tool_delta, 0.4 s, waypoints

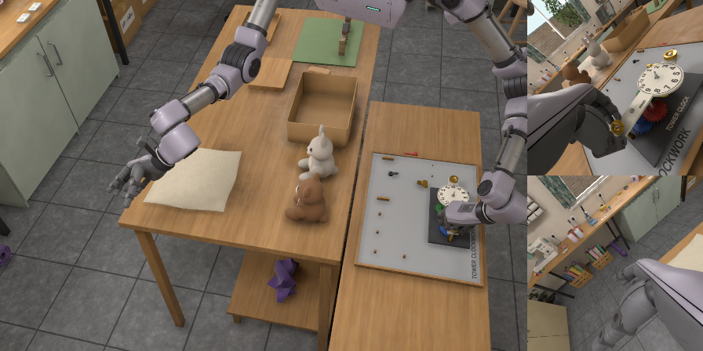R -421 951 809, -55 49 -67, -54 40 74, 96, tips 15 -12 123, 26 105 124, 5 106 125, -16 106 122, -40 102 103. L 475 1215 865, -2 100 2, 79 3 -61, 28, tips 15 -25 124, 22 -67 126, 5 -68 125, -12 -43 56, -28 -40 51. Base. Camera 1305, -5 74 67, 100 6 0

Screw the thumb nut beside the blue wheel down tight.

R500500500t500500500 L501499500501497398502t500500501i500497500m500499500r500503507l500501505
